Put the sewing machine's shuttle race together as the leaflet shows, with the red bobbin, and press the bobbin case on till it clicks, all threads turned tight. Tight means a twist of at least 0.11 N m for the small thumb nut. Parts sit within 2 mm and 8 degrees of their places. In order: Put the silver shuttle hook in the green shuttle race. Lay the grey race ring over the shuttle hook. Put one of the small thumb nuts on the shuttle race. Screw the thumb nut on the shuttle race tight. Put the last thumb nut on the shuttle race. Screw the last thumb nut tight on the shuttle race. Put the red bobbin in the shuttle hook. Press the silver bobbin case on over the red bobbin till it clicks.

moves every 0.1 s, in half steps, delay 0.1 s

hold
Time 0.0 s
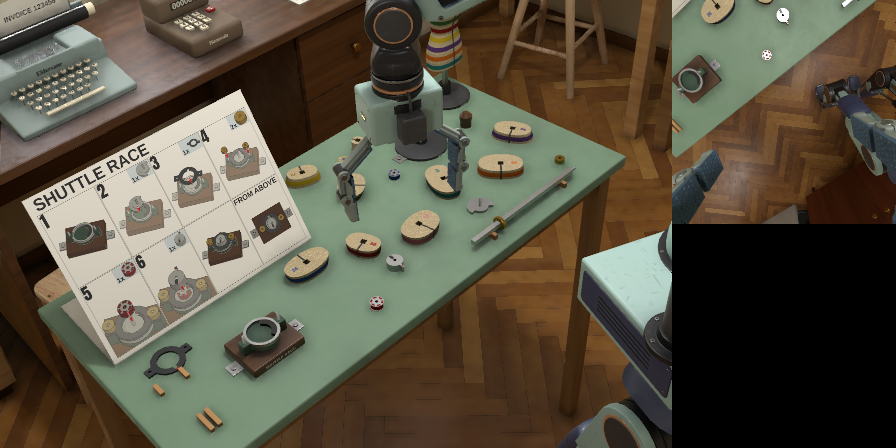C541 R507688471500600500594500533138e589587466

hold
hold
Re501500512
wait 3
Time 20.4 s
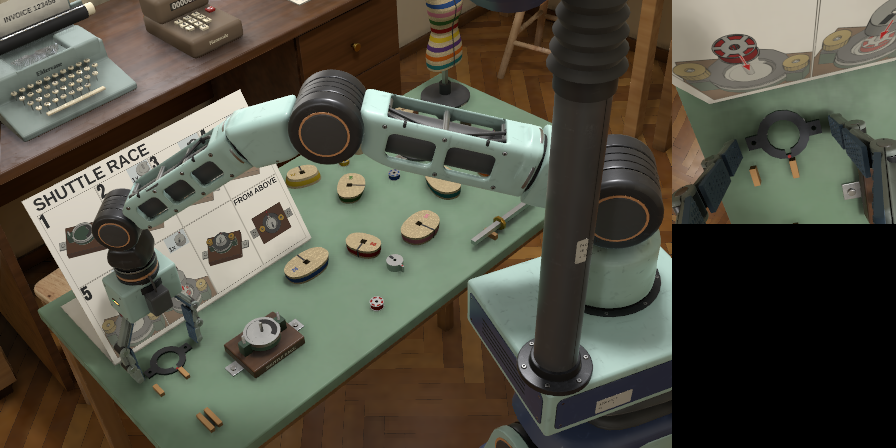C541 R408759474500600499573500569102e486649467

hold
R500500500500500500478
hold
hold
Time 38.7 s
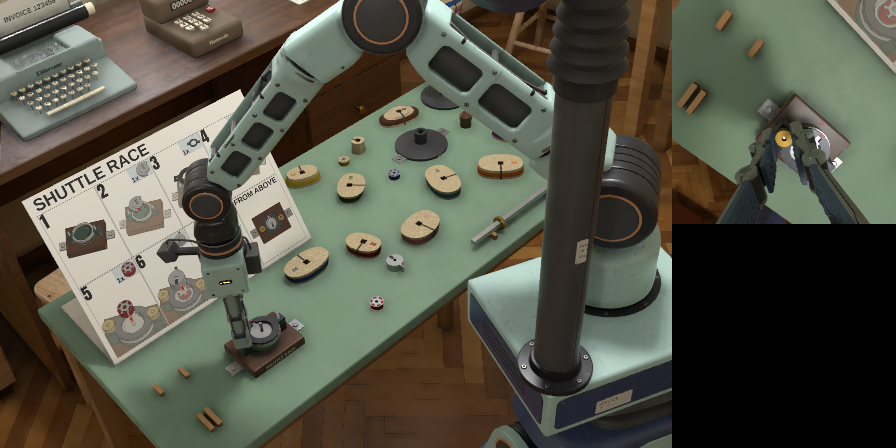C541 R441747472499600500497500600017e505616472

R502502501500618500500
R504502501502620499500
R504502501502620499500
R504502501499620498500
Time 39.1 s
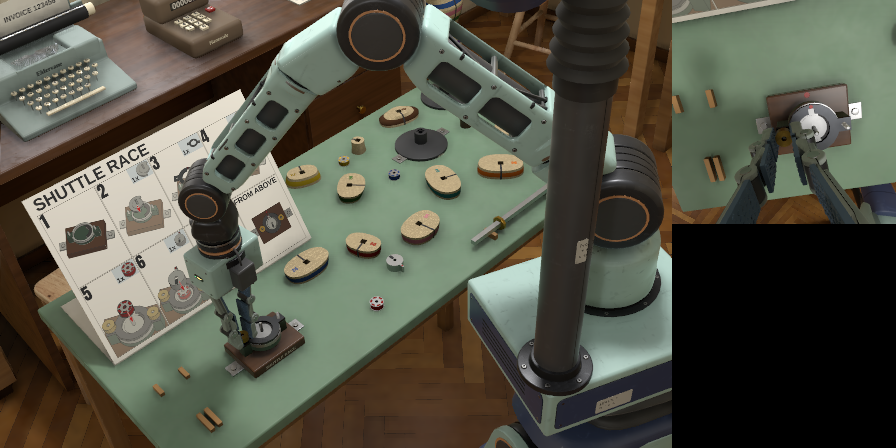C541 R441748472500600500576500565017e503616463

R502502501499618498500
R502502501500618500500
R502502499502618499500
R502502499502618499500
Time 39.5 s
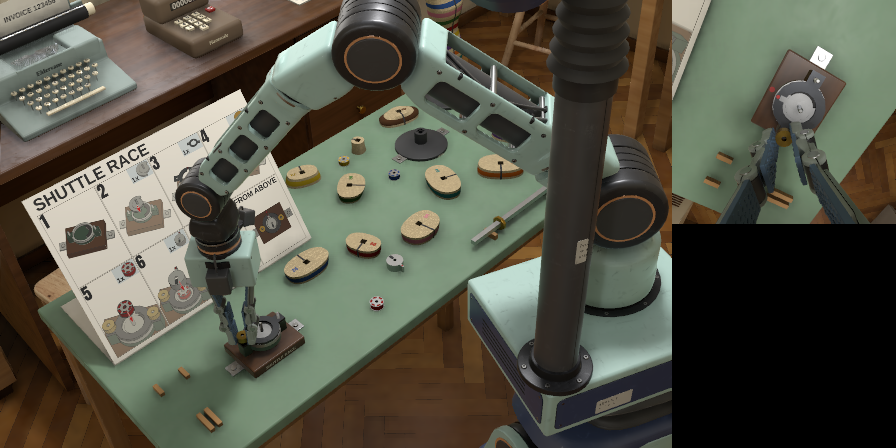C541 R441748472500600499598500482017e502617455

R502502499500620500500e492512450
R502502499500620500500
R502500499502620499500
R500500500499614498500
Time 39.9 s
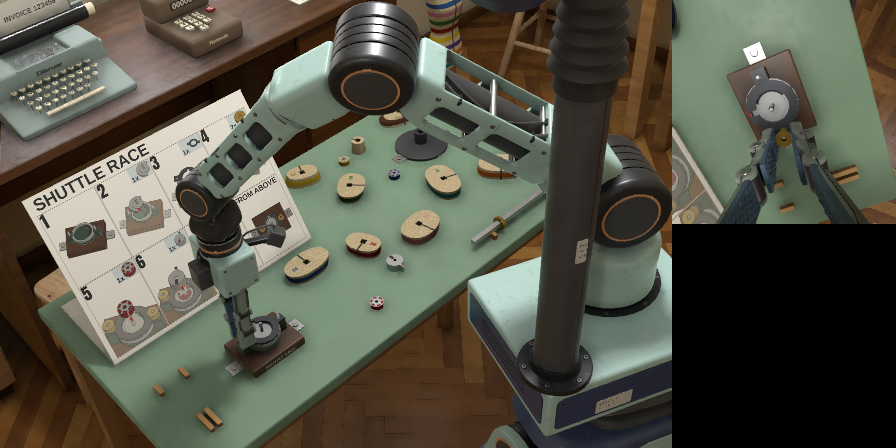C541 R441748472500600499557499418017e501619445

R500500500500594500500
R501500502500570500500
R501500502500538500500
hold
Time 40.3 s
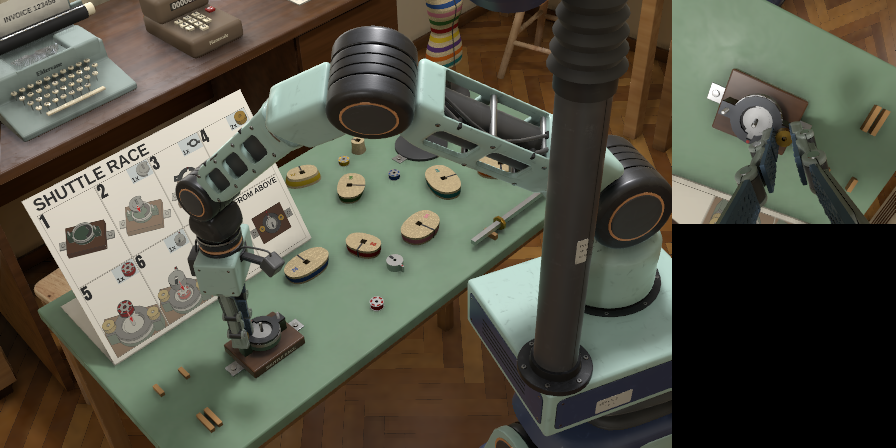C541 R442748472500600499485499401017e500621438

hold
R500500500502464499510
R500500500502428499500
R502500501499402498500
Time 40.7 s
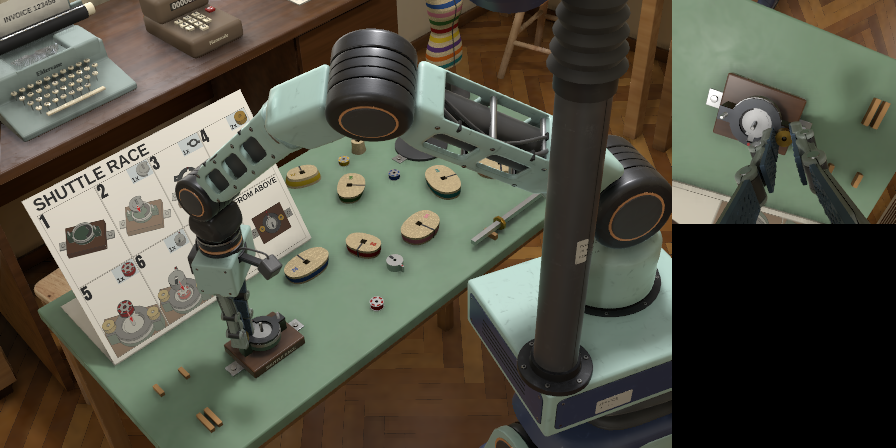C541 R442748472500600499484499401017e500621439

R500498500499388498500
R500498500500384500500
R499500498500382500500
R502500499500382500500
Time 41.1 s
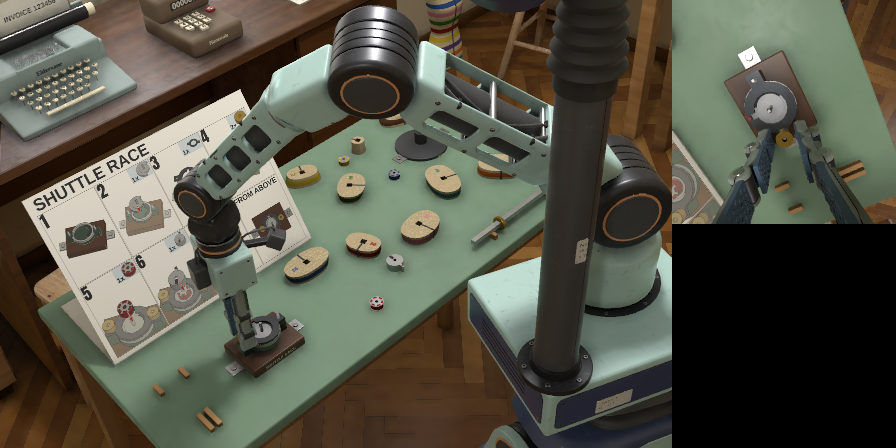C541 R442748472501600500559499419027e501618446

R500500500500382500500
R500500500499380498500
R500500500499380498500
R500500500499382498500
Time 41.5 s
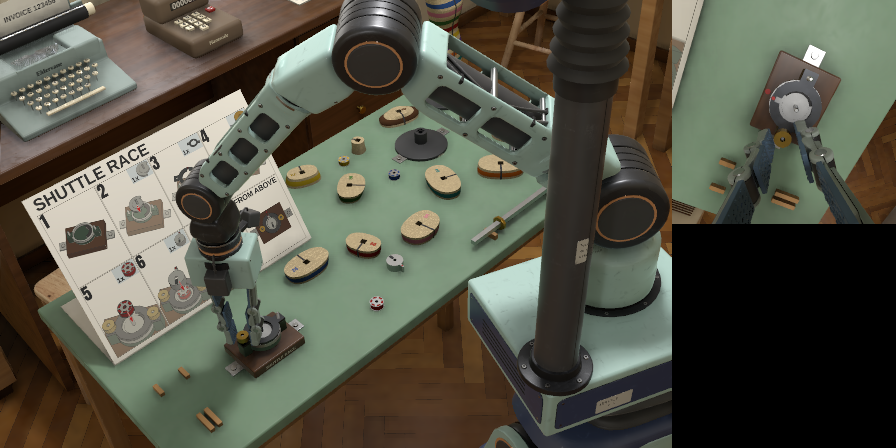C541 R442748472501600501600499495027e502617455

R501500502500382500500
R501500502498380501500
R500500500498380499500
R498500501499382498500
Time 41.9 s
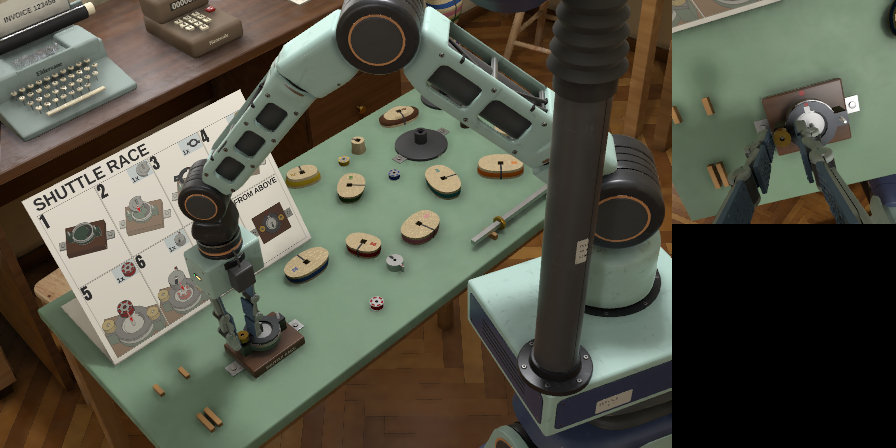C541 R442748472500600501567499575027e503616464

R498500501500380500500
R500500500500380500500
R500500500500382500500
R499500498500380500500
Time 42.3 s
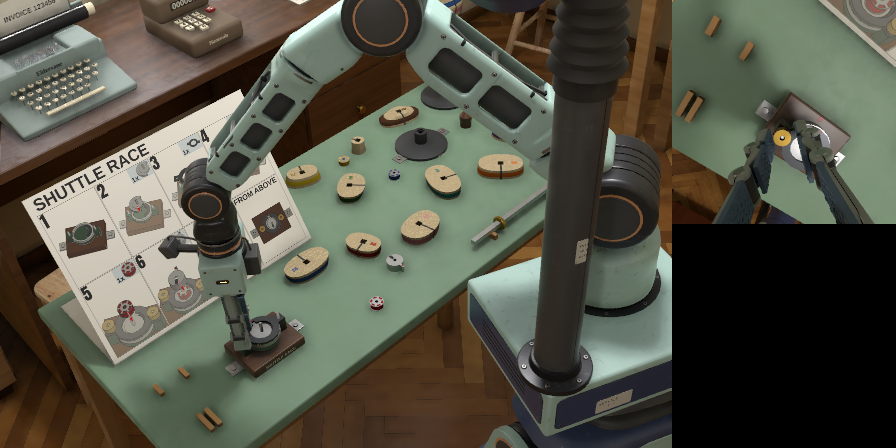C541 R441747472500600501484499599027e505617473

R500500500499382498500
R500500500499382498500
R499502498500382500500
R500500500500380500500
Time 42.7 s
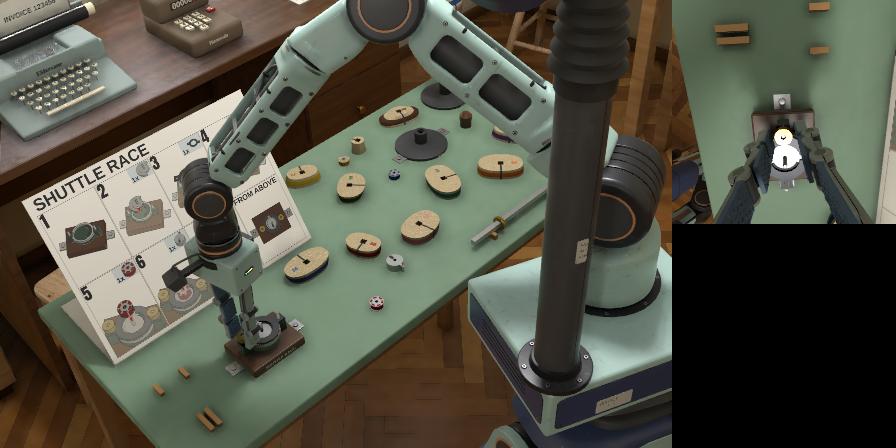C541 R441747472500600501419499559027e506619482

R500500500500382500500
R500500500499396498500
R499502498499420498485
R500500500498486501500
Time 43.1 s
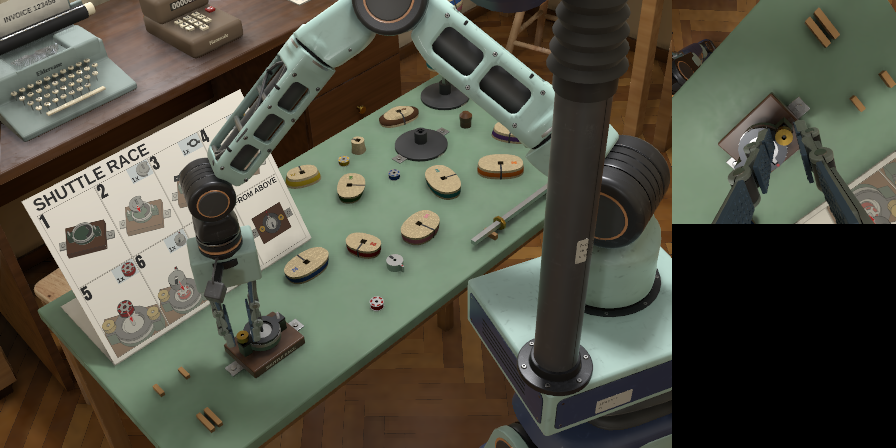C541 R441747472500600500405500468027e508623490

R500500500498552501500
R500500500500592500500
R500500500502612499500
R500500500502618499500
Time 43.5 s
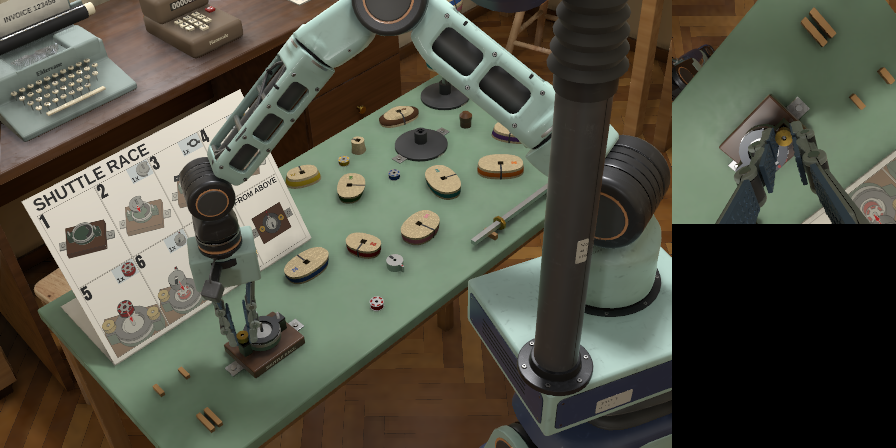C541 R441747472500600499401500490018e507622489

R500500500500620500500
R501500502501618502500
R501500502502618499500
R501500502502620499500
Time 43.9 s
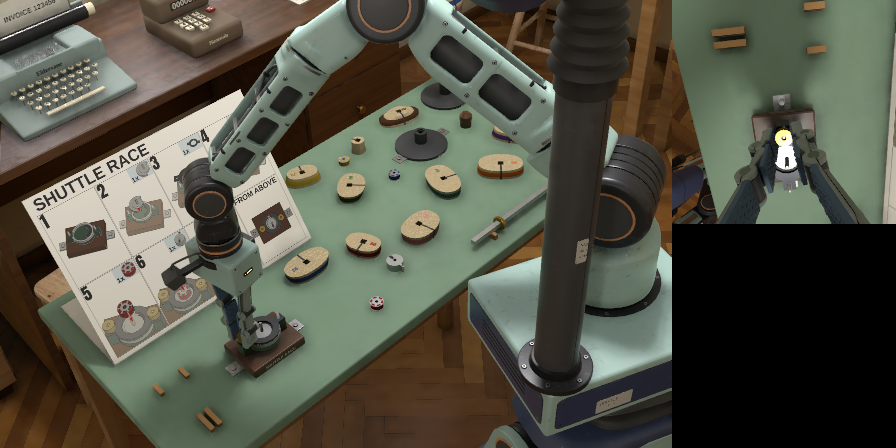C541 R441747472499600500429500571018e506618480

R501500502502618499500
R502500501502618499500
R502500501502618499500
R502500501502618499500
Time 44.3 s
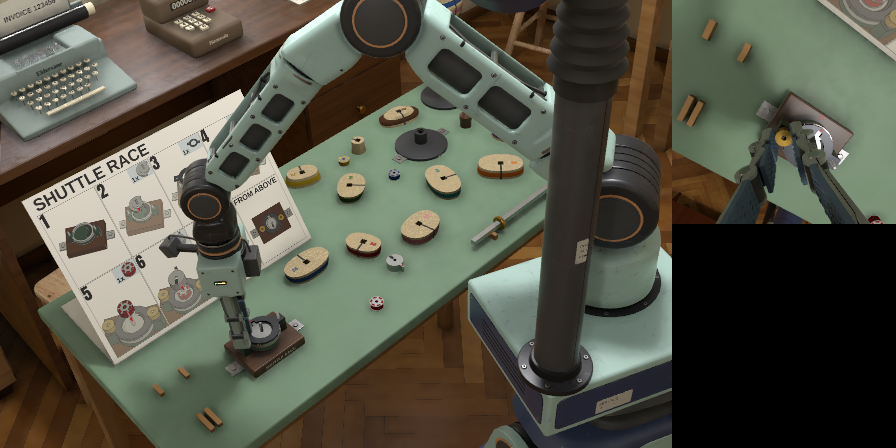C541 R441748472500600500511500599017e504617471

R502500501502618499500e492498450
R502500501502620499500
R502500501502618499500
R502500501500618500500
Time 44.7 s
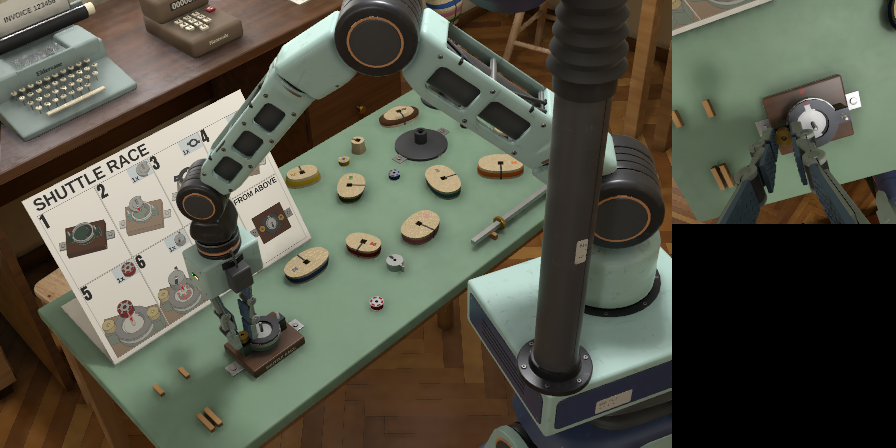C541 R441748472501600500578500563017e503616461

R502500501500620500500
R502500501502620499500
R502500499502618499500
R502500499502618499500
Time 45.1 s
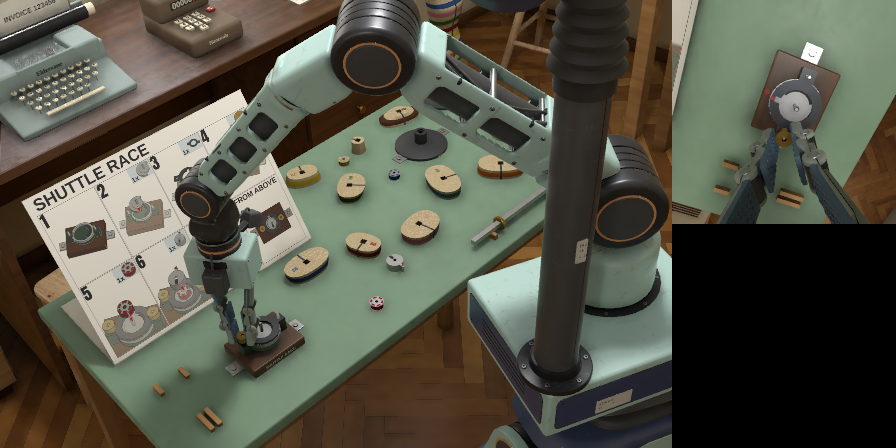C541 R441748472501600499595499469017e501617453

R502500499500618500500
R502500499500620500500
R500500500500618500500
R500498500500604500500
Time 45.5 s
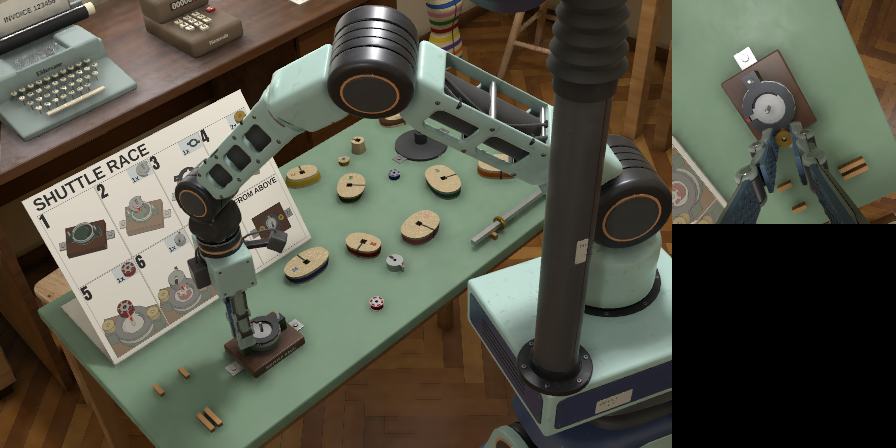C541 R442748472500600499545499411017e500619444

R500498500500586500500
R500498500502550499500
hold
hold
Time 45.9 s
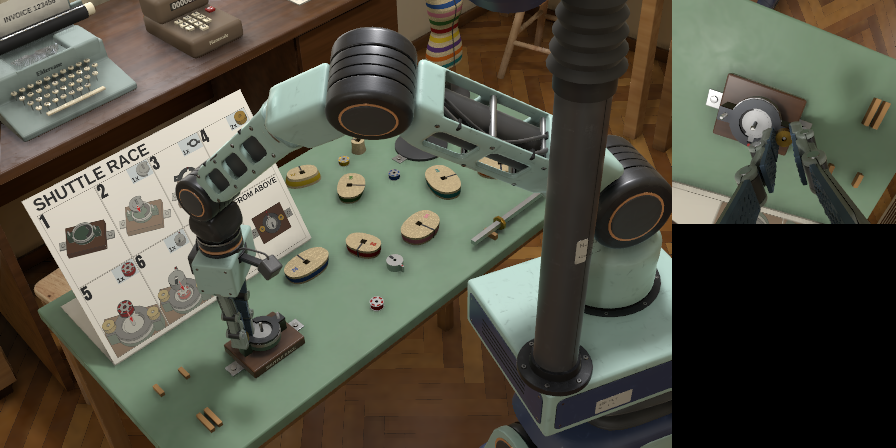C541 R442748472500600499474499403017e500621438

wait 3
R501498502500500500500
hold
hold
R501498502500464500510
R501498502500428500500
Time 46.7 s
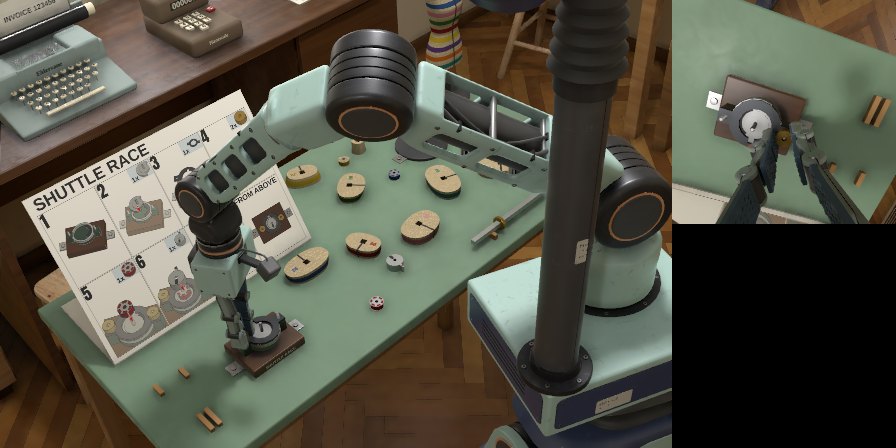C541 R442748472500600500474500403017e500621438

R502498499500404500500
R501498498499388498500
R500500500499382498500
R500500500500382500500
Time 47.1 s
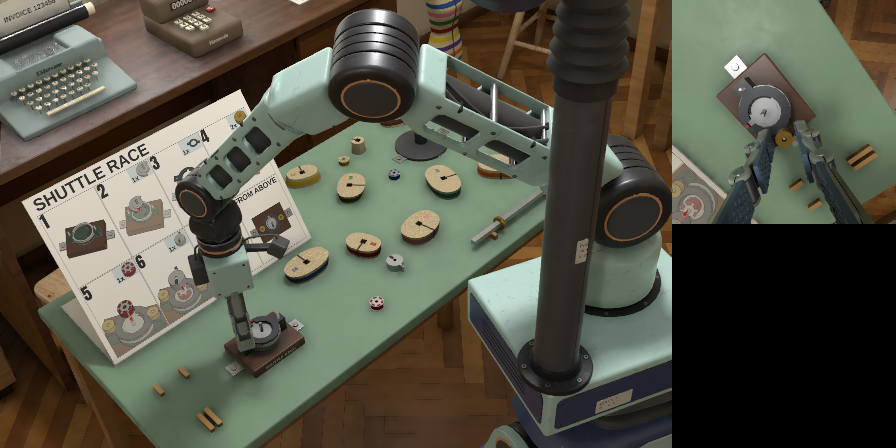C541 R442748472501600500540499408027e501619445

R502500499500380500500
R502500499500382500500
R500500500499382498500
R500500500499380498500
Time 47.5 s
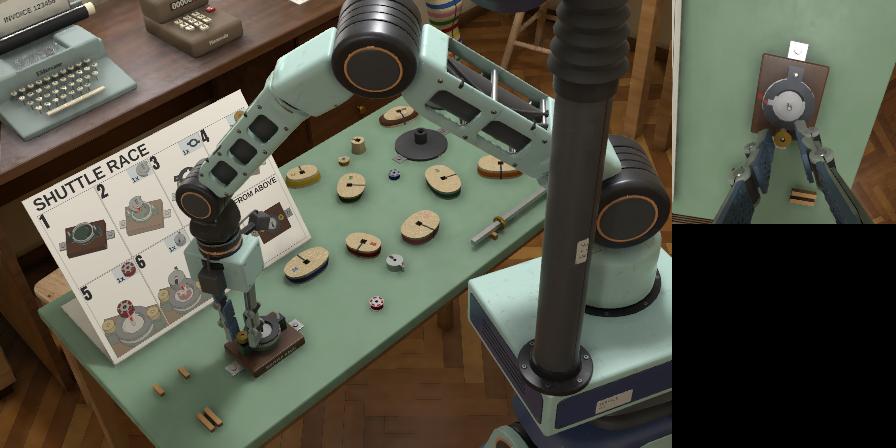C541 R442748472501600500596500473027e502617453

R498500501500382500500
R501500502500384500500
R500500500499382498500
R500500500499382498500e506500536
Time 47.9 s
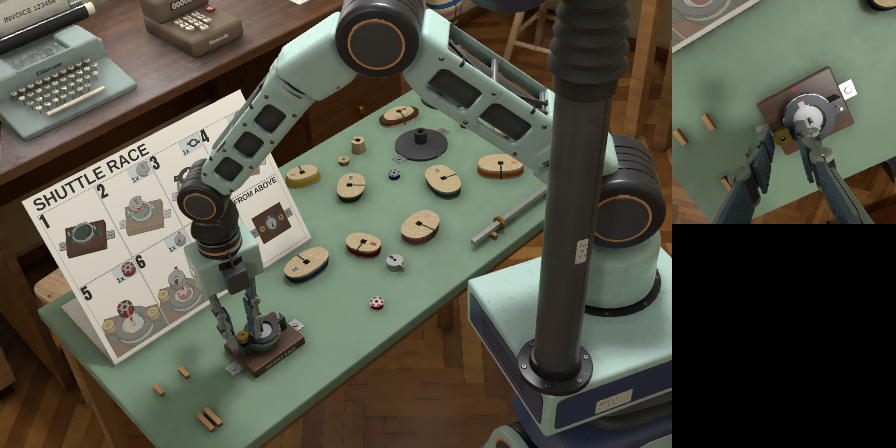C541 R442747472500600501581499558027e503616462

R500500500500382500500
R500500500498380501500
R498500501499382498500
R498500501499380498500
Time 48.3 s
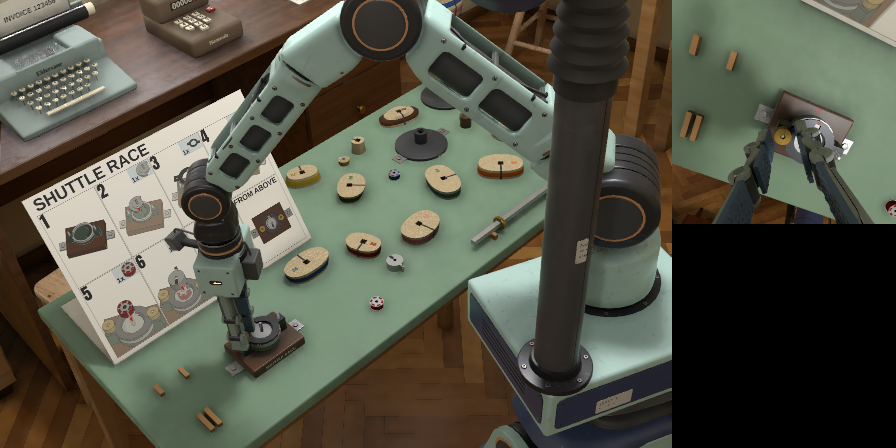C541 R442747472500600501518499598027e505616470

R500500500500380500500
R501500502500382500500
R500500500499380498500
R499500498499382498500
